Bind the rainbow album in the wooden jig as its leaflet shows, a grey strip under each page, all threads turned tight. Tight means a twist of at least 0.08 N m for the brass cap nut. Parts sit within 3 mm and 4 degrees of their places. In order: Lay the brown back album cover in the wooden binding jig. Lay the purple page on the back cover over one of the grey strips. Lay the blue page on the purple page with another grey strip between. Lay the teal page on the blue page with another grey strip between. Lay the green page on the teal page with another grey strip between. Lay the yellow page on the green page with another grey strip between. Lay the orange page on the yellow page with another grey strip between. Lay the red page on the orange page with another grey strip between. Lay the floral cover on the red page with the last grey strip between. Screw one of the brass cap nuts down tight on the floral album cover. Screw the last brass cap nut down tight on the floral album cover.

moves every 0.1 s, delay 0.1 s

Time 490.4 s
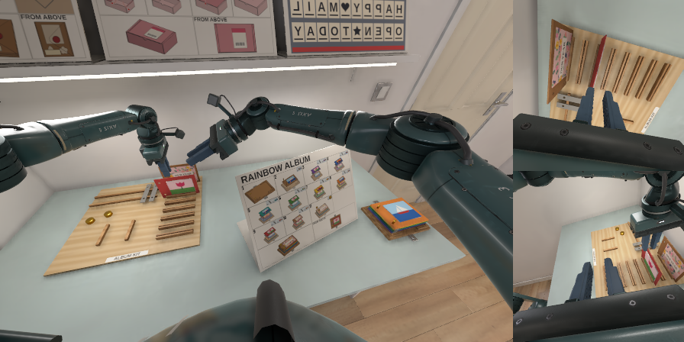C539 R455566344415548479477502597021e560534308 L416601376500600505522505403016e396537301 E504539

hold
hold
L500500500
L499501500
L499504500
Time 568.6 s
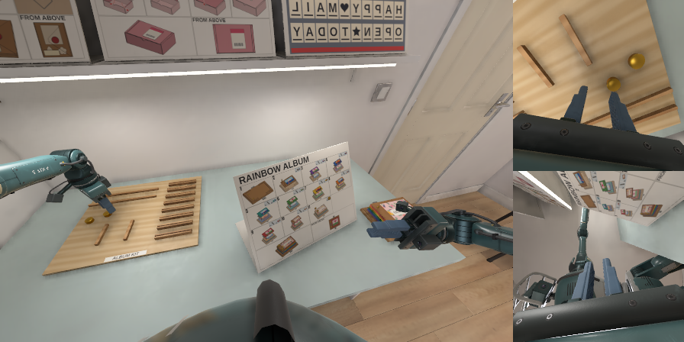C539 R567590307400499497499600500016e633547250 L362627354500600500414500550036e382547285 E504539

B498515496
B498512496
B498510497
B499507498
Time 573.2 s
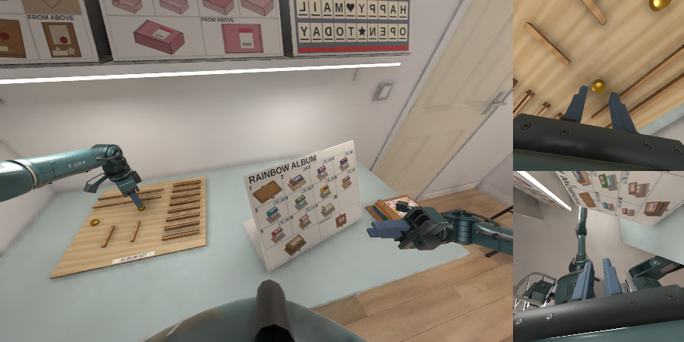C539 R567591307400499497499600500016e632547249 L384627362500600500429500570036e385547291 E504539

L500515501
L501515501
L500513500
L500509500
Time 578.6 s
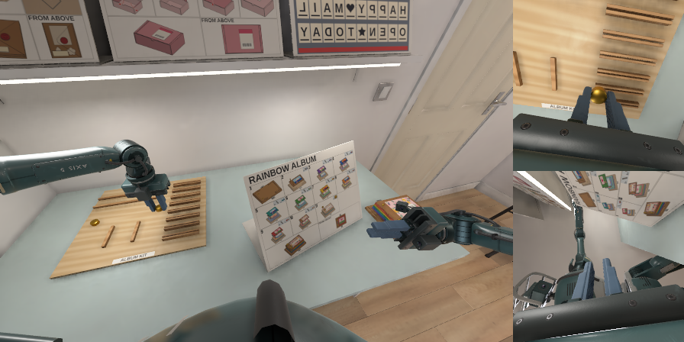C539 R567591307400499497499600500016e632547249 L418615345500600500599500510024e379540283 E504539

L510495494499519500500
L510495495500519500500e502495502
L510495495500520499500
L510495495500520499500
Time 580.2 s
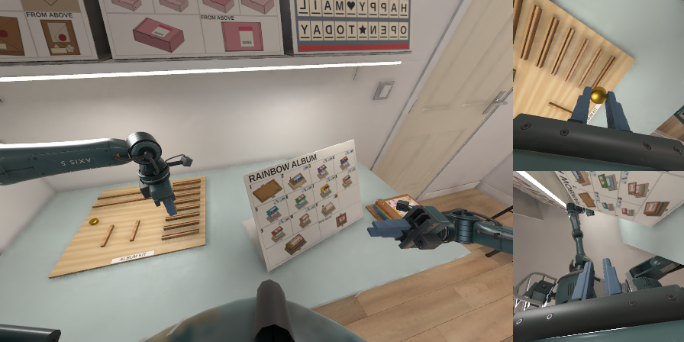C539 R567590307400499497499600500016e632547249 L436605336500600500545501411024e381535286 E504539

L510496494500520499500
L510495495500519500500
L510495495500519500500
L510495495500520499500
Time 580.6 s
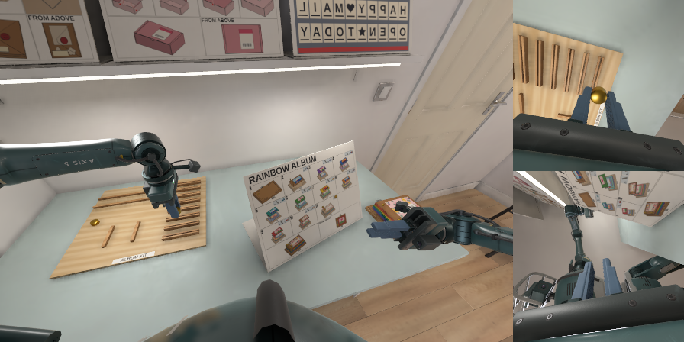C539 R567591307400499497499600500016e632547249 L440604333500600500517500402024e382535288 E504539

L510495495500520499500
L510495495500519500500
L510495495500519500500
L510495495499520500500
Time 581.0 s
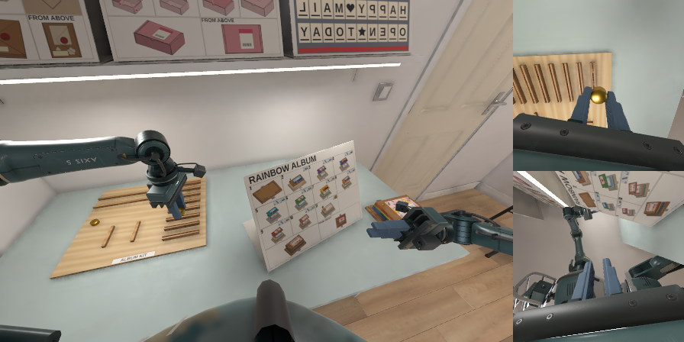C539 R567591307400499497499600500016e632547249 L445602331500600500488500401024e383535289 E504539

L510495494499520499500
L510495495500519499500
L510495495500519500500e504495504
L510495495500520500500e504494504
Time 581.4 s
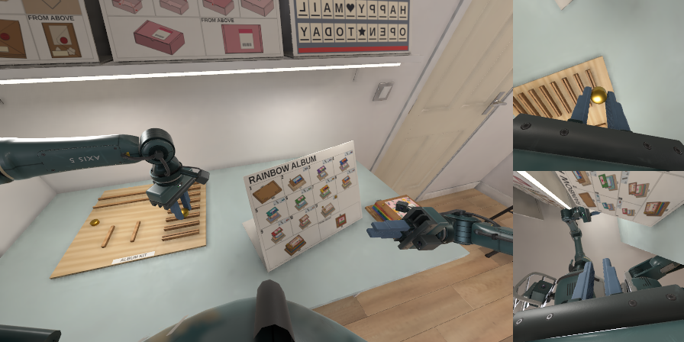C539 R567591307400499497499600500016e632547249 L449600329500600500460500408024e385534291 E504539

L510495495500520500500e504496504
L510495495500519499500e504498504
L510495495500519499500e504499504
L510495495500520500500e505498505
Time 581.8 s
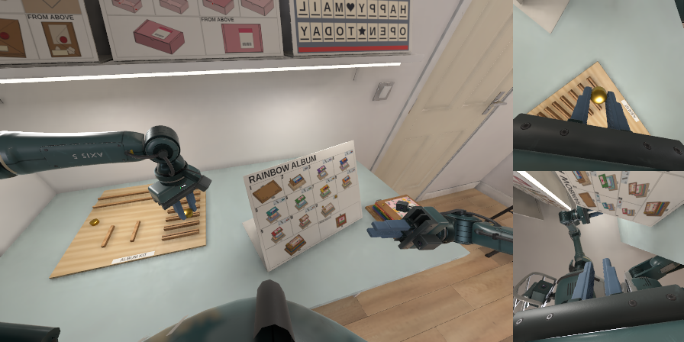C539 R567591307400499497499600500016e632547249 L453598327500600500435500424024e387532292 E504539

L510496494499520500500e507497506
L510495494499519500500
L509495495500519499500
L509495495500520499500
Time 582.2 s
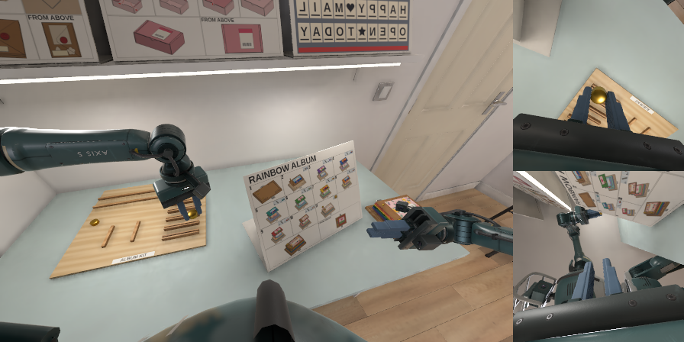C539 R567591307400499497499600500016e632547249 L457596324500600500416500445024e389531294 E504539

L510495495500520500500
L511495495500519500500
L510495495500519500500
L510495495500520499500
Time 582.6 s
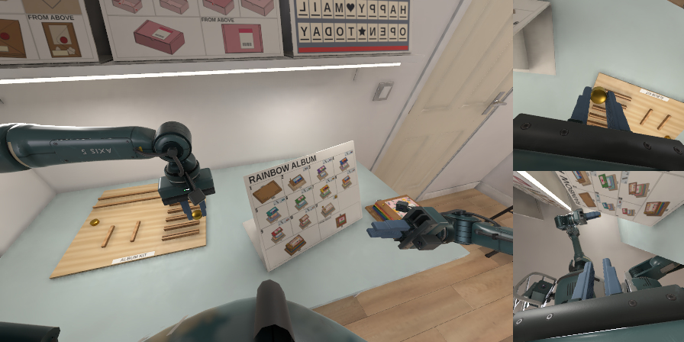C539 R567591307400499497499600500016e632547249 L462594322500600500404500472024e392531297 E504539

L510495495500520499500
L510495495499519500500e506496505
L510496495499519500500e507493505
L510495495500519500500e507495505
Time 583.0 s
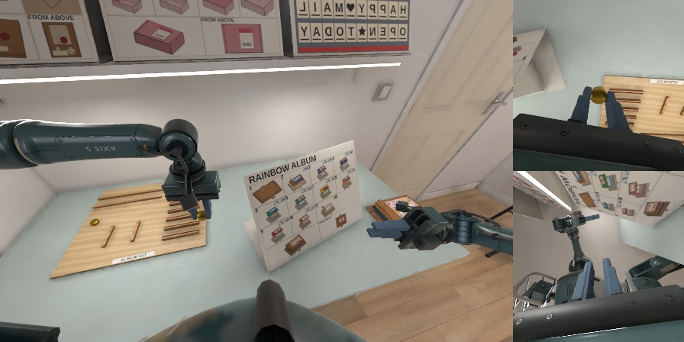C539 R567591307400499497499600500016e632547249 L466592320500600500400500501024e395529299 E504539

L510495495500520500500e506498505
L510495495500520500500e507497505
L510495495500519499500
L510495495500519499500
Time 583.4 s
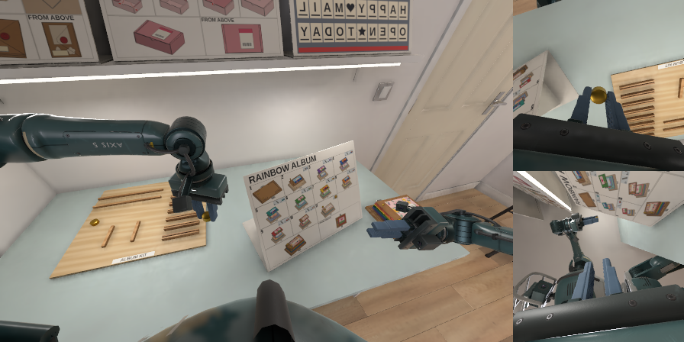C539 R567591307400499497499600500016e632547249 L470590318500600500404500526024e397528300 E504539

L510495494500520500500
L510495495499520500500
L510495495499519500500
L510495495500519500500
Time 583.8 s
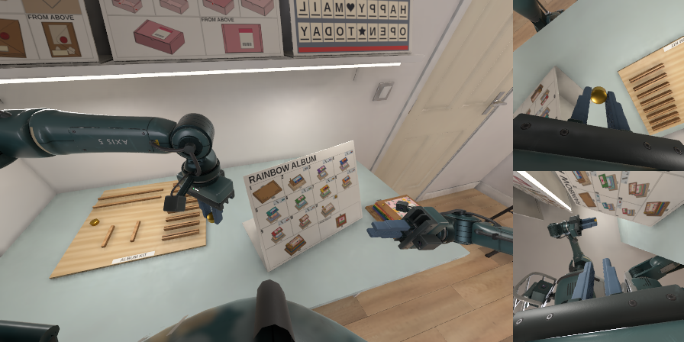C539 R567590307400499497499600500016e632547249 L475587315500600500417500556024e401527303 E504539

L510496495500520499500
L510496495500520499500
L510495495500519500500
L510495495500519500500e509494504
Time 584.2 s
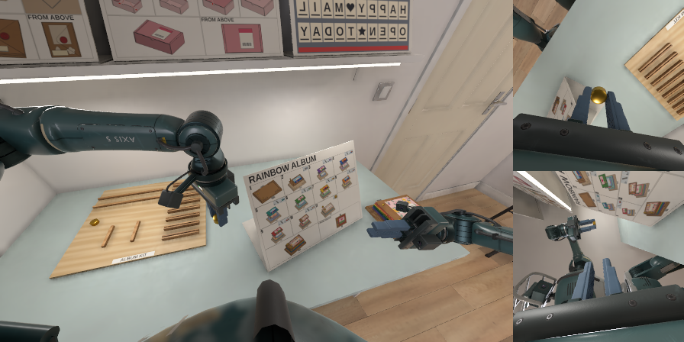C539 R567590307400499497499600500016e632547249 L479586313500600500434500575024e404527305 E504539

L510495495500519500500
L509495495500517500500
L507496496500514500500
L504498498499509499500
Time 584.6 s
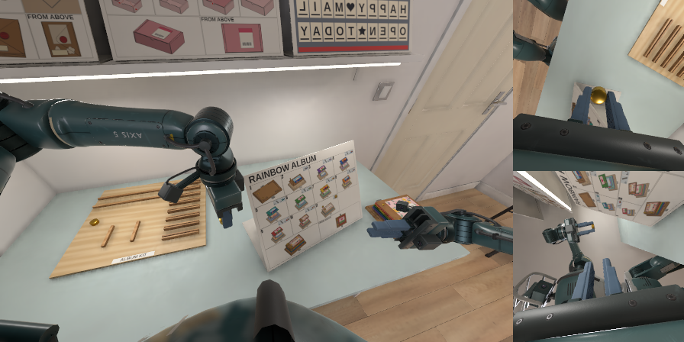C539 R567590307400499497499600500016e632547249 L483583311500600500459500591024e408525307 E504539

L502499499499505499500
L501499500500502500500
hold
L500500500
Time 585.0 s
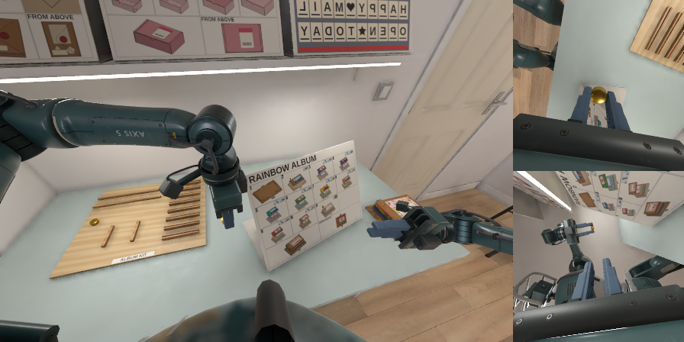C539 R567590307400499497499600500016e632547249 L484583310500600500466500594024e409525307 E504539

hold
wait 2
B500499500
B501496498
B503492497
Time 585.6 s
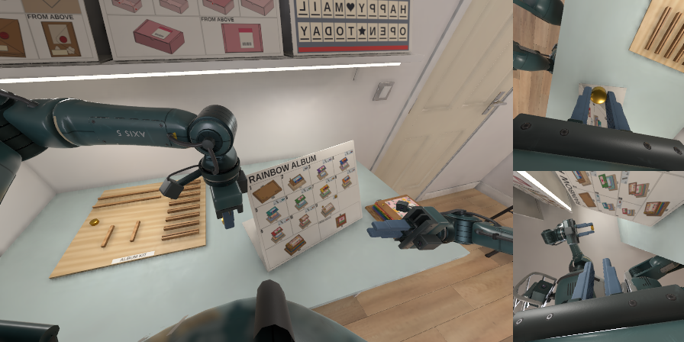C539 R567590307400499497499600500016e632547249 L484583310500600500466500594024e409525307 E504539

B504487495
B505483494
B506479492
B508476490
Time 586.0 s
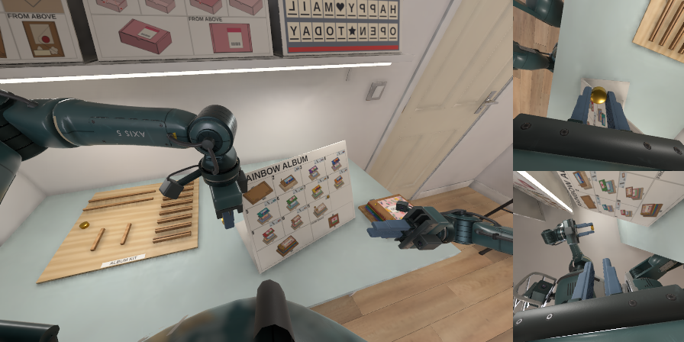C539 R567590307400499497499600500016e632547249 L484583310500600500466500594024e409525307 E504539

B509473489
B509470488
B510467487
B510464486
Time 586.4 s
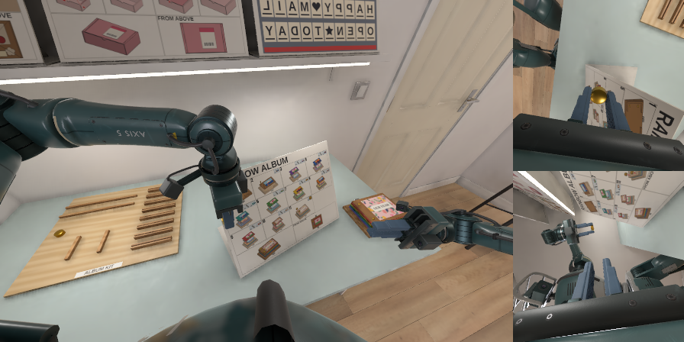C539 R567590307400499497499600500016e632547249 L484583310500600500466500594024e409525307 E504539

B511463485
B511462485
B512461485
B512461485
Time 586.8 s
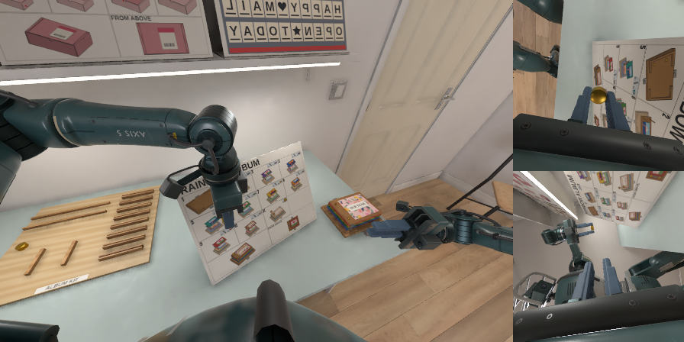C539 R567590307400499497499600500016e630547249 L484583310500600500466500594024e406525306 E504539

B512461484
B511462485
B511463486
B510465486
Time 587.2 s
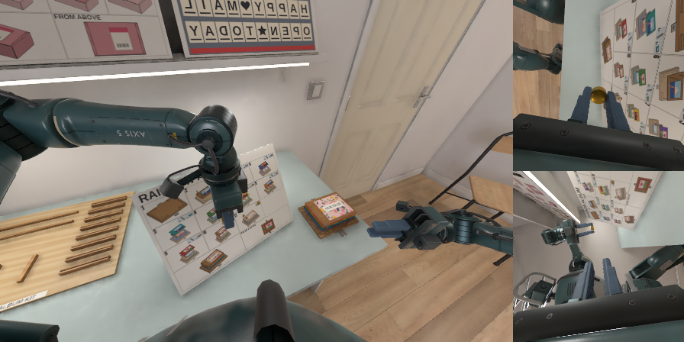C539 R567590307400499497499600500016e632547249 L484583310500600500466500594024e409525307 E504539

B510467487
B509470488
B508473489
B507476490
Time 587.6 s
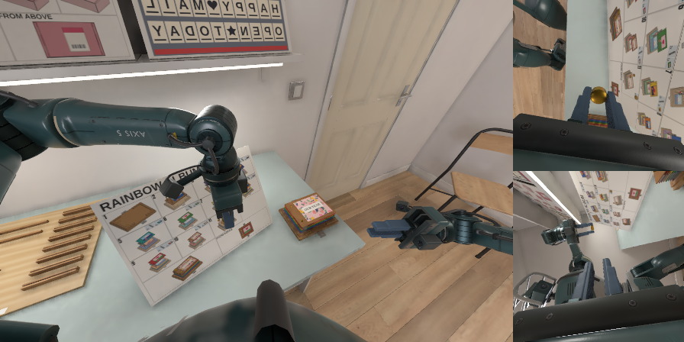C539 R567590307400499497499600500016e632547249 L484583310500600500466500594024e409525307 E504539

B507480492
B505484494
B504488495
B502492497
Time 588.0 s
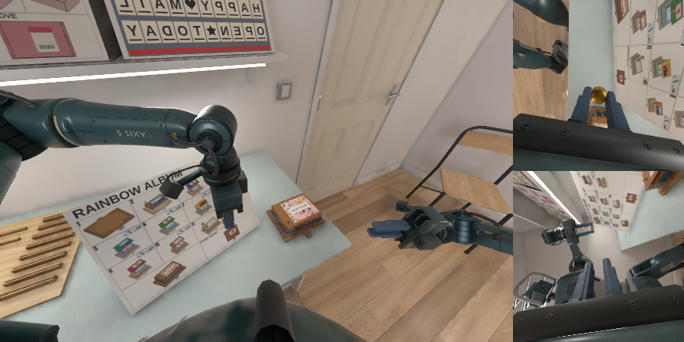C539 R567590307400499497499600500016e632547249 L484583310500600500466500594024e409525307 E504539

hold
hold
hold
hold
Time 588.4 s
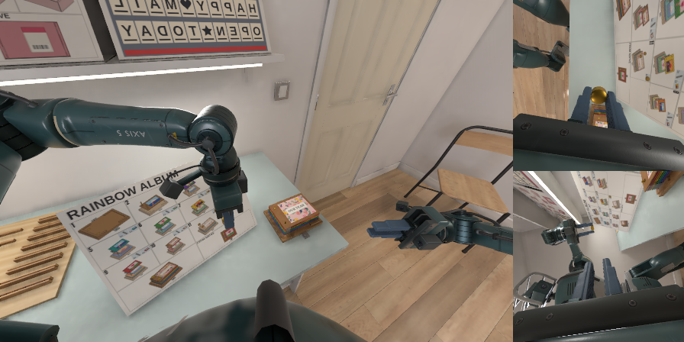C539 R567590307400499497499600500016e632547249 L484583310500600500466500594024e409525307 E504539

hold
hold
hold
L501501501500497500500
L502501502500492500500
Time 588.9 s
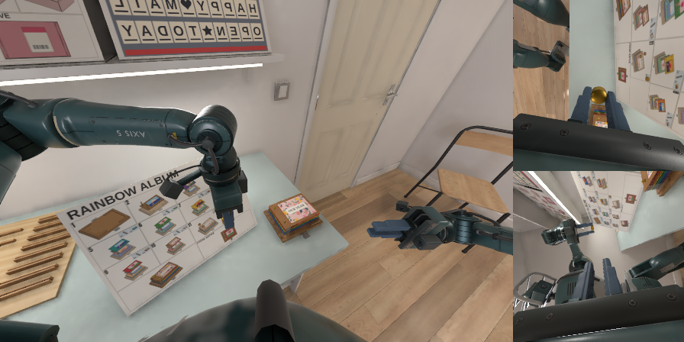C539 R567590307400499497499600500016e632547249 L484583310500600500465500594024e409525307 E504539

L503503503500487500500
L503504504500483500500
L504504505500481500500
L505504505501481500500
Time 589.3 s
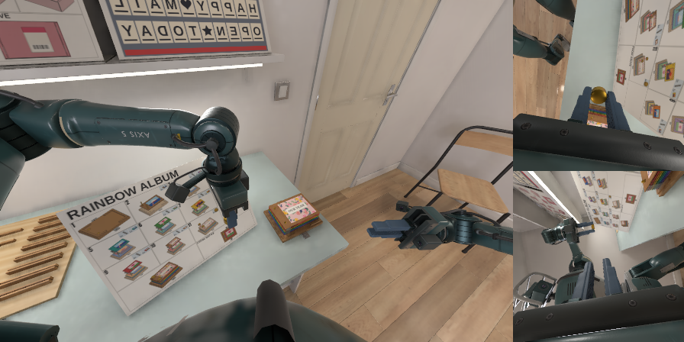C539 R567590307400499497499600500016e632547249 L485584312500600500447500585024e410526308 E504539

L505504504501481501500
L504504504500480501500
L504504505500480500500
L504504505500481500500
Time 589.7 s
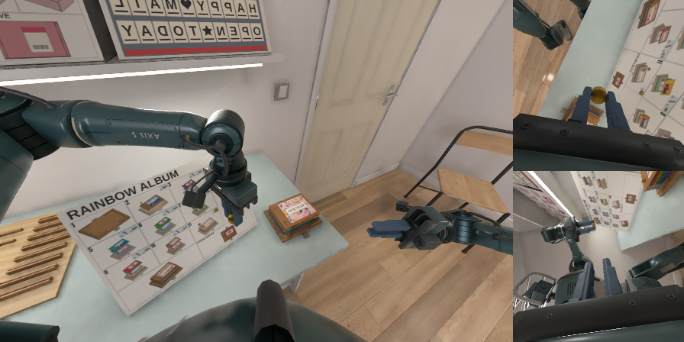C539 R567590307400499497499600500016e632547249 L487586314500600500425500566024e412526309 E504539

L504504505500481500500e505496501
L504504505501480500500e505496501
L504503505501480500500
L504504504500481500500
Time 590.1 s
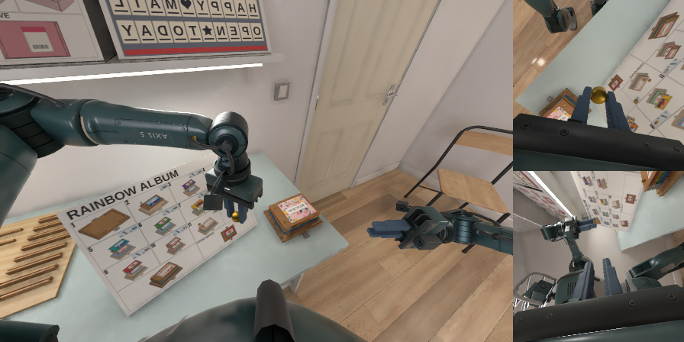C539 R567590307400499497499600500016e632547249 L489588316500600500409500541024e414525309 E504539

L504504505500481500500
L505504505500480500500
L505504505500480500500
L504504505501481501500
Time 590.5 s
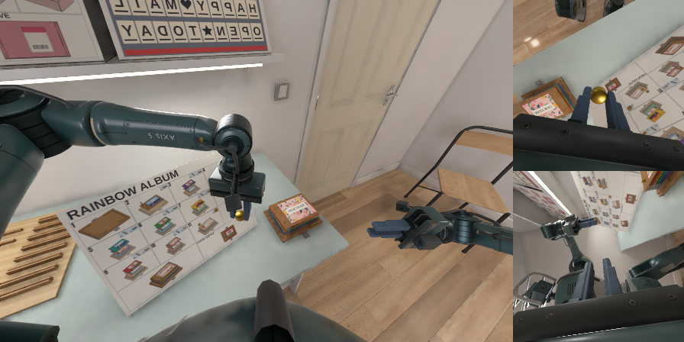C539 R567590307400499497499600500016e632547249 L491589318500600500401500513024e416526310 E504539

L504504505501481501500
L504504504500480500500
L504504504500480500500
L504504505500481500500
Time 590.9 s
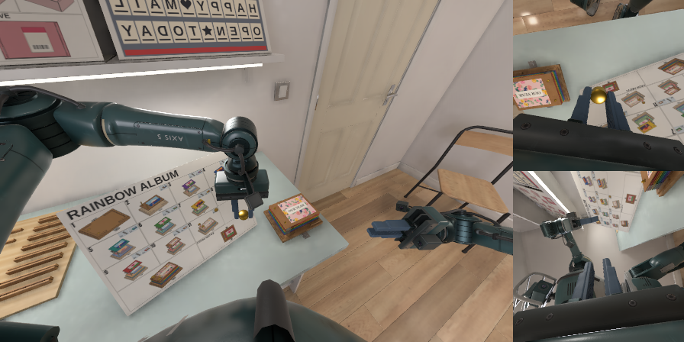C539 R567590307400499497499600500016e632547249 L492591320500600500401500484024e418526311 E504539

L504504505501481500500
L504504505501480500500e506497501
L504504505500480500500
L505503505500481500500
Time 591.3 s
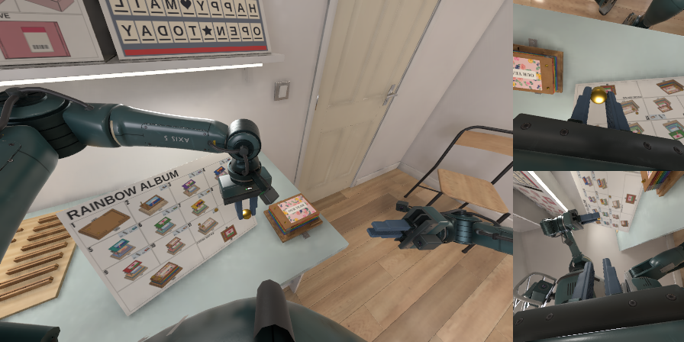C539 R567590307400499497499600500016e632547249 L494593322500600500410500456024e421526312 E504539

L505504504500481500500
L504504504500480501500
L504504505500480501500
L504504505501481500500
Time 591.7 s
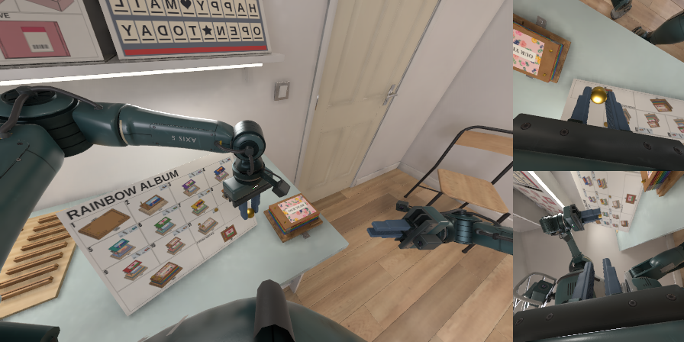C539 R567590307400499497499600500016e632547249 L496594324500600500424500435024e423526312 E504539

L504504505501481500500
L504504505500481500500
L504504505500480500500
L504504504500480500500
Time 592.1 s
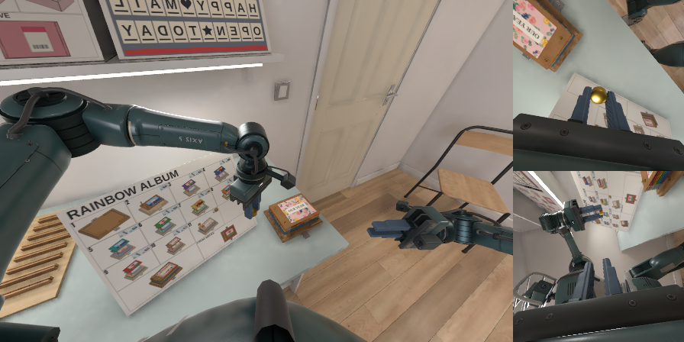C539 R567590307400499497499600500016e632547249 L498596326500600500446500416024e425527313 E504539

L504504504501481500500
L504504504500482501500
L503503503500488501500
hold
